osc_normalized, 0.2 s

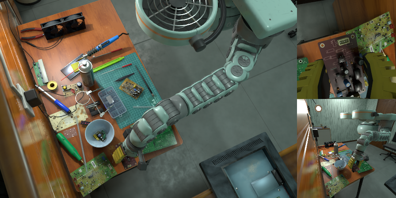R 416 -548 118, 12 -38 -92, -7 -93 37, 47. Camera 575 -636 1167, -29 23 -93, 43 90 9

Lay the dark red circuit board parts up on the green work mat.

[-0.005, -0.002, 0.048, 0.000, 0.000, 0.000, 0.17]
